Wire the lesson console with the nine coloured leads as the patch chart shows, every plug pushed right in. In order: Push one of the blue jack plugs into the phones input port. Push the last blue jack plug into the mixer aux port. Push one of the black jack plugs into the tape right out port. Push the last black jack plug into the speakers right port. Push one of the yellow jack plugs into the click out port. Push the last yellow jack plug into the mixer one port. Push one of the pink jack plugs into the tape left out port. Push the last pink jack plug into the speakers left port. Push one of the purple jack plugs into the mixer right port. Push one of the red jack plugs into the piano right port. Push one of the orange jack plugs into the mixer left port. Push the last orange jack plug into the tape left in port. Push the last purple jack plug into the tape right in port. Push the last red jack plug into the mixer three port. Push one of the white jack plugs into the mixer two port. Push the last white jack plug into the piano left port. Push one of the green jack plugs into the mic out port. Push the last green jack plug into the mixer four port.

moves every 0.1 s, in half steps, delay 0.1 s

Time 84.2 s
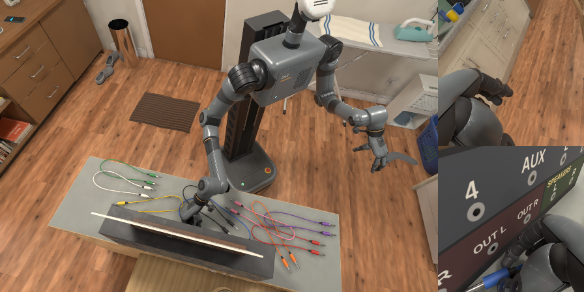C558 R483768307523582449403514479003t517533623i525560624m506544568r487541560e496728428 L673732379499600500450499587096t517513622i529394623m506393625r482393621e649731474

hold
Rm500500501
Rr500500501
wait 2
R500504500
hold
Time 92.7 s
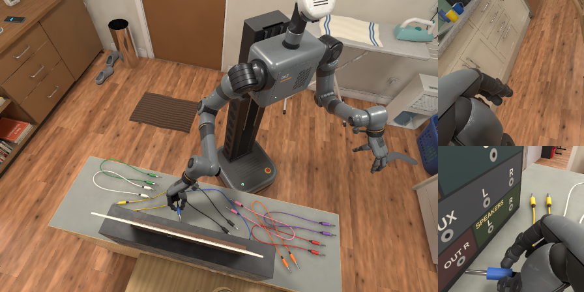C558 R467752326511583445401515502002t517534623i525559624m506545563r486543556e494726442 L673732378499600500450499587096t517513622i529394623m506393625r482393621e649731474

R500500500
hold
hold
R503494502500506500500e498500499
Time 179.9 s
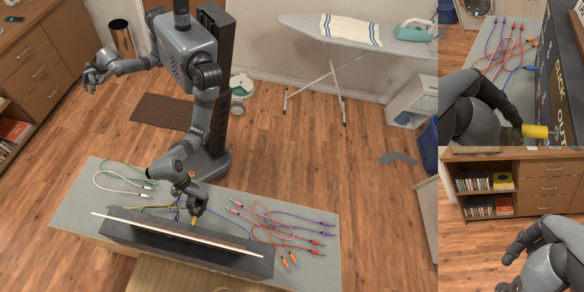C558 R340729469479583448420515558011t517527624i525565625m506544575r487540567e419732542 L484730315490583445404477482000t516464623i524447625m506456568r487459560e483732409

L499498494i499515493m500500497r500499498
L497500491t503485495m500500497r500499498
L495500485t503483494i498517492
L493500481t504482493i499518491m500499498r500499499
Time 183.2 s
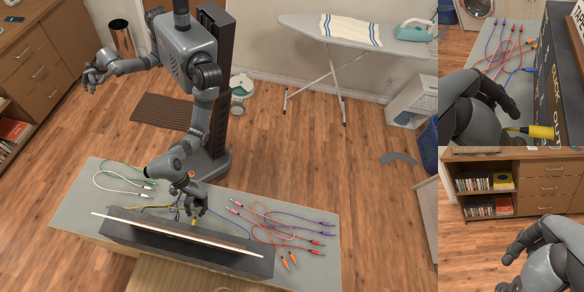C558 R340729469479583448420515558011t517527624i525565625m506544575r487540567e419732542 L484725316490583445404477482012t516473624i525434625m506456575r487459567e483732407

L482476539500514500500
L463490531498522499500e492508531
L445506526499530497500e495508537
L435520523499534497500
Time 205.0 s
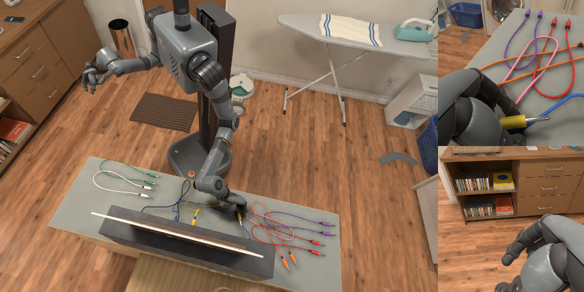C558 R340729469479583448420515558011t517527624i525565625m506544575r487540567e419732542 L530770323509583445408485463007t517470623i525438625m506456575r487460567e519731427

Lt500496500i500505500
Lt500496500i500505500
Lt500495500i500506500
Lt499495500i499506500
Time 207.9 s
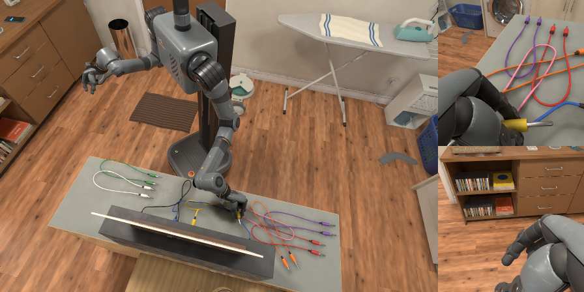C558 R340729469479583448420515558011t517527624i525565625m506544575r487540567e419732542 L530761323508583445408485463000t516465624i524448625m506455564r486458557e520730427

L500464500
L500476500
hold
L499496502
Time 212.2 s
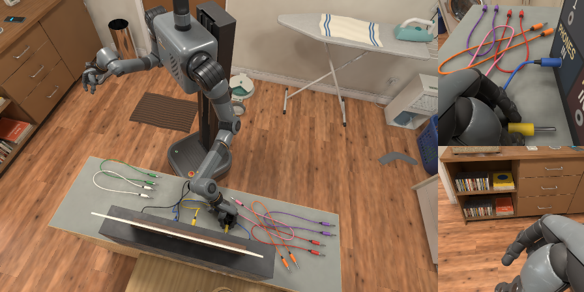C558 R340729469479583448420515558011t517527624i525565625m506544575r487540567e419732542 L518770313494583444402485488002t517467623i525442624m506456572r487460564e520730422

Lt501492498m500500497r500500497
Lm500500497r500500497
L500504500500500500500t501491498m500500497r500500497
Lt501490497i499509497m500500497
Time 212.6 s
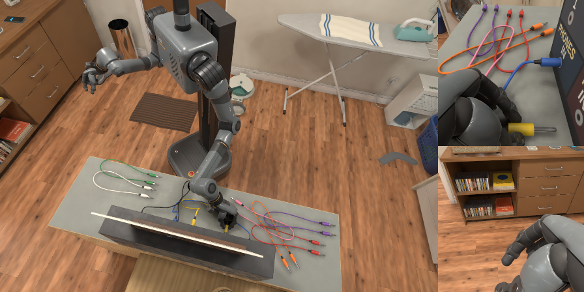C558 R340729469479583448420515558011t517527624i525565625m506544575r487540567e419732542 L518770313494583445402485488002t517467623i525442624m506456569r487460561e520730422

L500502500t501488497i499511496m500500497r500499497
Lm500500497
Lt501487497i499511496m500499498
L500500500t502487496i499512496r500499499
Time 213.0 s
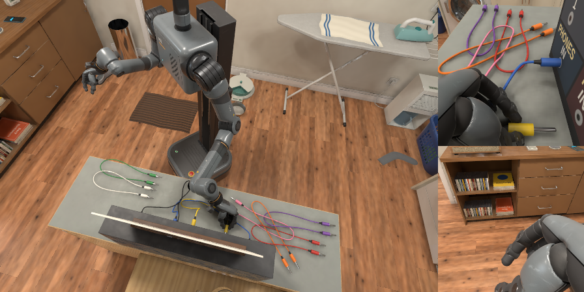C558 R340729469479583448420515558011t517527624i525565625m506544575r487540567e419732542 L518770313494583444402485488001t517466623i524442624m506456564r487459557e520730422

L500496500
L501490503
L501476506t502492498i499508497m500500499r500499499
L503462509t502495499i499504499r500499500e511494505
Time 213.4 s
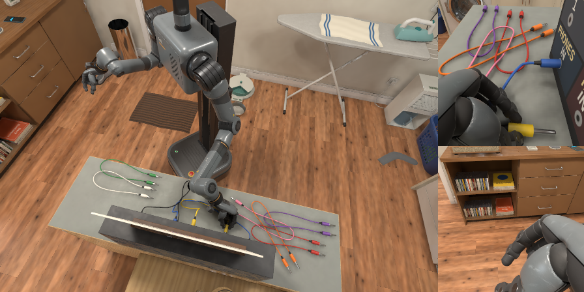C558 R340729469479583448420515558011t517527624i525565625m506544575r487540567e419732542 L518769314494583445402485488001t516466623i524442625m506455564r487458557e520730423

L504452512m500500501e514494504
L511450512i500505498r500500501e515494507
L530452512t502493499i499507498e520494510
L549452513500502500500e528488516
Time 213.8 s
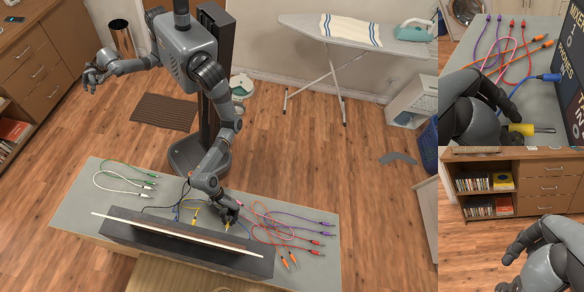C558 R340729469479583448420515558011t517527624i525565625m506544575r487540567e419732542 L520759316494583444402485488002t516467623i525442625m506455564r486457557e524729424

L572452513e538484522
L587454513497502501500e541480524
L589458510e540480523
L581462504498502499500
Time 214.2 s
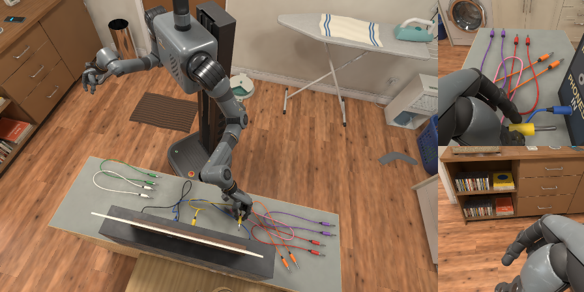C558 R340729469479583448420515558011t517527624i525565625m506544575r487540567e419732542 L536749319493582444402484489002t517467624i524442625m506455565r486457557e532725429

L558476487
L537490469500502500500
L516502456
L504508453
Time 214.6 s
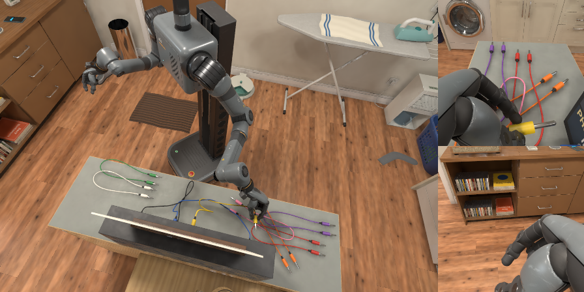C558 R340729469479583448420515558011t517527624i525565625m506544575r487540567e419732542 L547745315492582444402484491002t517467624i524442625m506455565r486457557e535723425

L500508462t501491497e500496467
L500504478t501492497i500505498
L501500491r500501501
L499500497
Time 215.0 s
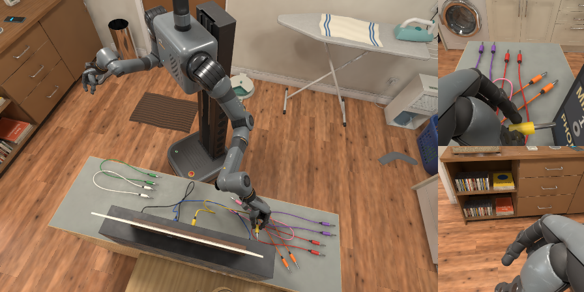C558 R340729469479583448420515558011t517527624i525565625m506544575r487540567e419732542 L547746308492582444402484491001t517466623i524442625m506455565r486457557e534722420

hold
hold
L499498494504504498500
L499496487508508498500
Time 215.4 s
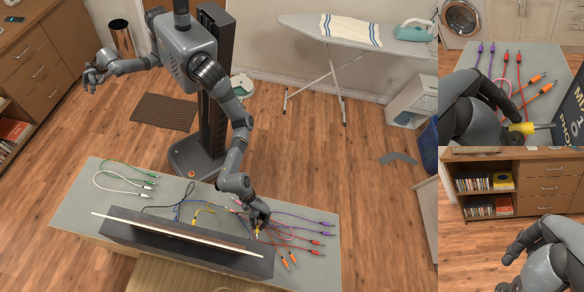C558 R340729469479583448420515558011t517527624i525565625m506544575r487540567e419732542 L547747308492582444402485491001t517466623i525442625m506455565r487458558e535722419

L497496482514512497500
L498496477514512497500
L497498479508508498500
L496498483503504499500
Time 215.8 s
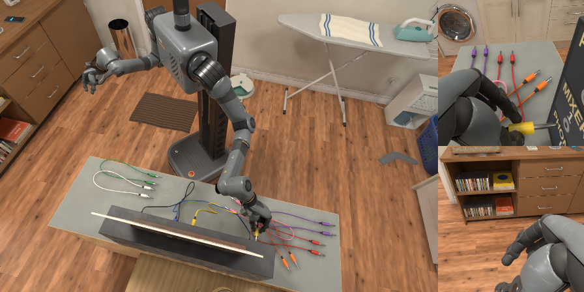C558 R340729469479583448420515558011t517527624i525565625m506544575r487540567e419732542 L547746304490587452401487498001t517466623i525442625m506455565r487458558e536720413

L498498489
L498498492
L499500494
hold
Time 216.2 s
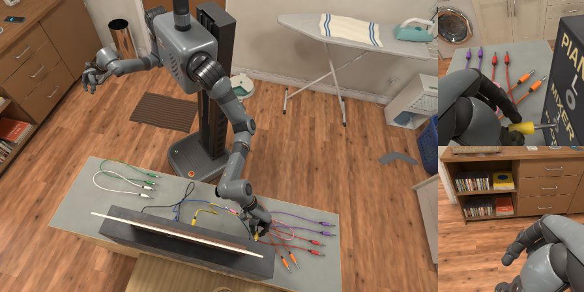C558 R340729469479583448420515558011t517527624i525565625m506544575r487540567e419732542 L546746301489587453401487499001t517466623i525442625m506455565r487458558e535720411

hold
hold
L498500496
L498500492
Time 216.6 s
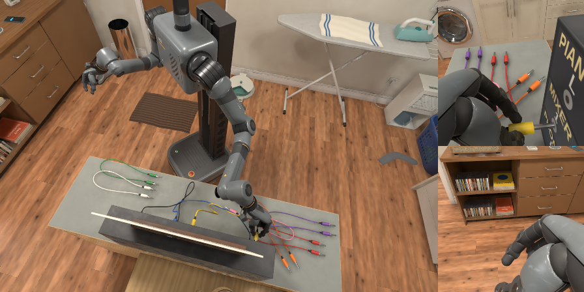C558 R340729469479583448420515558011t517527624i525565625m506544575r487540567e419732542 L546746301489587453401487498001t517466623i525442625m506455565r487458558e535720411

L499502487
L498502489
L497500493
hold
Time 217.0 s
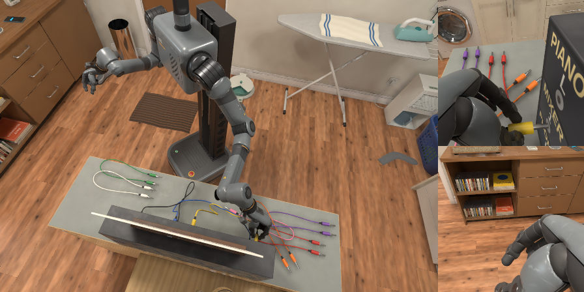C558 R340729469479583448420515558011t517527624i525565625m506544575r487540567e419732542 L546746299489587453401487498001t516466623i525442625m506455565r487458558e535719409

L499500497t502492498i499508498
Lt503491498i499509497r500499499
Lt502492498i499508497m500500499
Lt503488496i499512495
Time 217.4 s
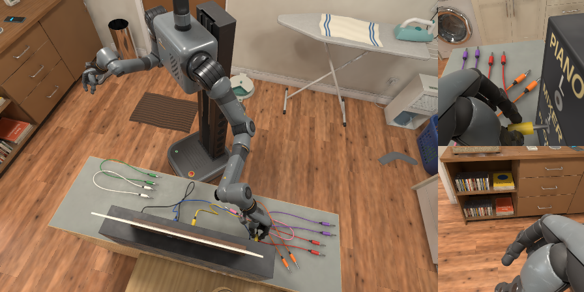C558 R340729469479583448420515558011t517527624i525565625m506544575r487540567e419732542 L546746299489587453401487498001t516466623i524442625m506455564r486457557e534719409

Lt504485495i499514495
L496500495t504484494i499515494
L495498492t504482494i499517493r500500499
L495498490
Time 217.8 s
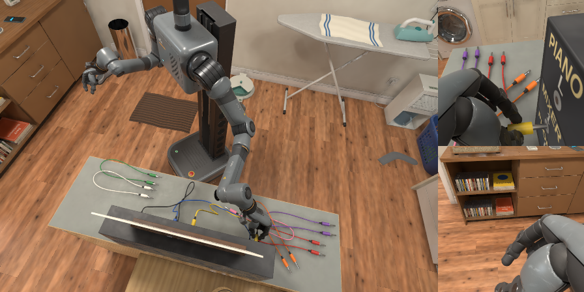C558 R340729469479583448420515558011t517527624i525565625m506544575r487540567e419732542 L546746298490587453401487498000t516464623i524442625m506455564r486457557e534719408

L494500487t504483494
L495500490
L497500493
hold
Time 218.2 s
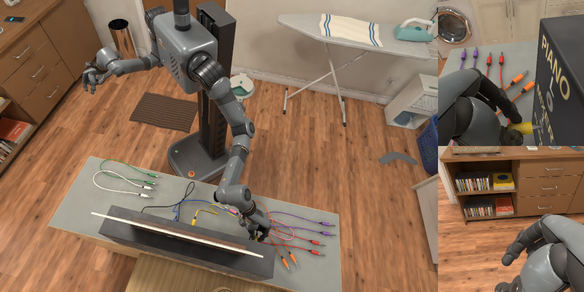C558 R340729469479583448420515558011t517527624i525565625m506544575r487540567e419732542 L545746297490587453401487498000t516464623i524442625m506455564r486457556e534719407

hold
L498500499t504487496i499513495
L499500502t502496499i500504499
L500502507500494504500t500501500i500499500e503500507
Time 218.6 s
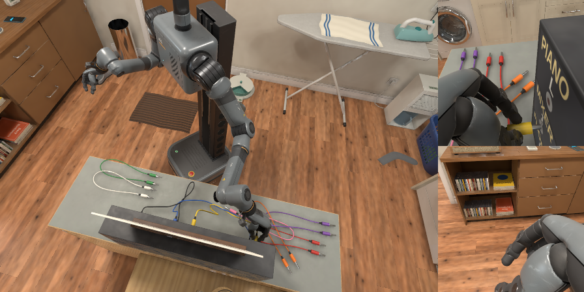C558 R340729469479583448420515558011t517527624i525565625m506544575r487540567e419732542 L545746297489587453401487498000t516464623i524442625m506455564r486457556e534719407

L503504514497488508500t500501500i500499500
L506506520494482510500t499502500i500499500
L506506523492480512500t499503500i500498500
L505506518492484512500t500502500
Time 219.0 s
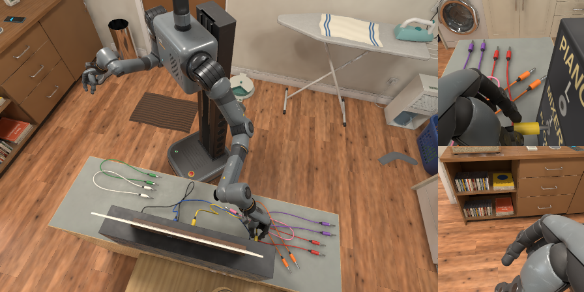C558 R340729469479583448420515558011t517527624i525565625m506544575r487540567e419732542 L546746300489585448403480487004t515467623i525439625m506455564r486457556e532721410

L502508511495488508500i500499499
Lt501501500m500501505r500502504
Lm500500506r500501505
Lt501501500m500500506r500501505
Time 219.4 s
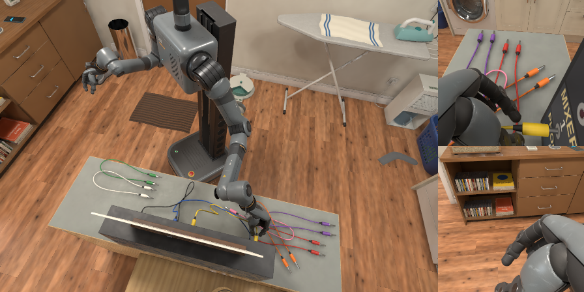C558 R340729469479583448420515558011t517527624i525565625m506544575r487540567e419732542 L546748302489583445405476483005t516468623i525439624m506456566r487458558e531723411

Lt501496500i500503500m500500507r500501507
hold
hold
Lt500496500i500503500
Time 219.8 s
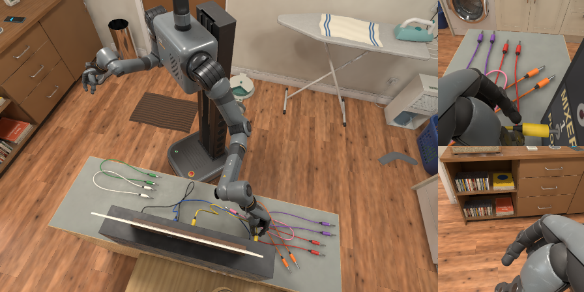C558 R340729469479583448420515558011t517527624i525565625m506544575r487540567e419732542 L546747302489583445404476483000t517465623i525441624m506456574r487460566e531722411

Li500503500
L502500501t500496500i500503500
Lt500501500i499504500
Lt500499500i500500499
Lt501494498i500503498m500501499r500500499
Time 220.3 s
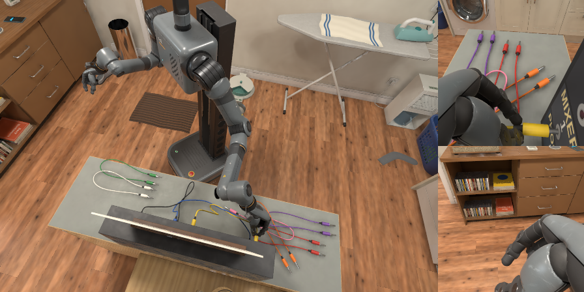C558 R340729469479583448420515558011t517527624i525565625m506544575r487540567e419732542 L546747302489583445404476483000t516465624i524444625m506456575r487460566e531722411

Li500502499m500500497r500500497
hold
Lt501496499m500500497r500500497
Li500503499m500500497r500500497
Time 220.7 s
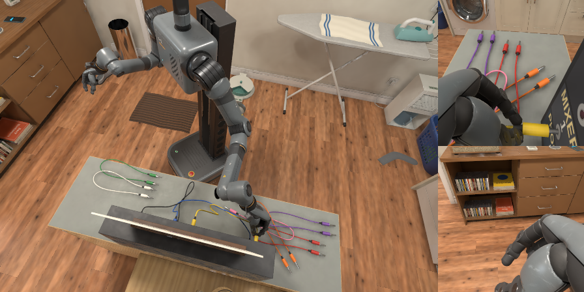C558 R340729469479583448420515558011t517527624i525565625m506544575r487540567e419732542 L546747302489583445404476483000t517463623i524444624m506456572r487460564e531722411

Lt501496499i500504499m500500497
Lt501495499m500500497r500499498
L499498497t501493498i500505498m500500497r500499498
Lt501492498i499506498m500500497r500499498
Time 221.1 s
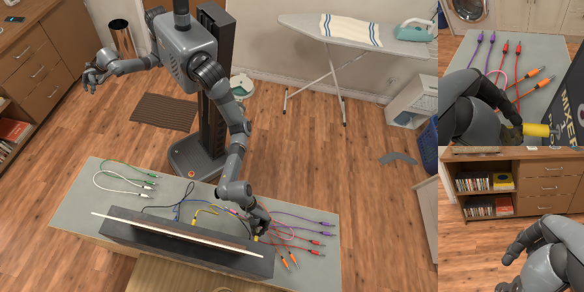C558 R340729469479583448420515558011t517527624i525565625m506544575r487540567e419732542 L546747302489583445404476483000t516463623i524444624m506456569r487459561e531722411

L497498493i499507498m500500497r500499497
L496498488t502492498
L494498484t502492497i499508497m500499498r500499498
L490500482t503490497i499510496
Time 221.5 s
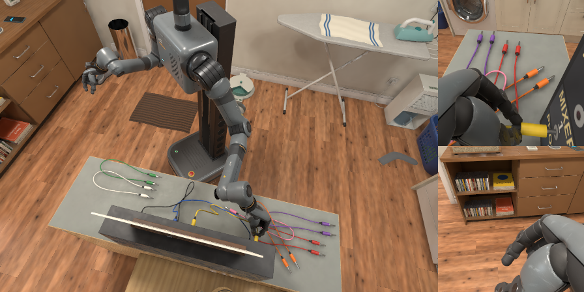C558 R340729469479583448420515558011t517527624i525565625m506544575r487540567e419732542 L546747301489583445405476482000t515461623i524444625m506456565r487458557e530722409

L490500479t504489496i499512495
L487500475t504488496i499513494
R499500497 L487500472i499514494
L490502472
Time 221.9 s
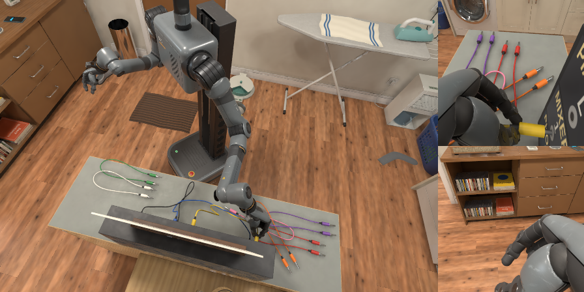C558 R340729470479583448420515557011t517527624i525565625m506544575r487540567e419732542 L545747300490583445405476482000t514460622i524444625m506455564r486457557e530722408

L491502480
L493502486499502502500
hold
hold
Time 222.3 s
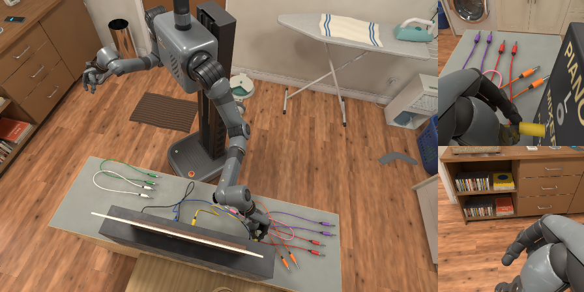C558 R340729470479583448420515558011t517527624i525565625m506544575r487540567e419732542 L545747298490583446405476481000t513459622i524444624m506455564r486457557e529722406

L494502491
L495502497
R499502494 L497502498t504494498i499509497m500501502r500501502
Lt503505500i500499499m500502507r500502506
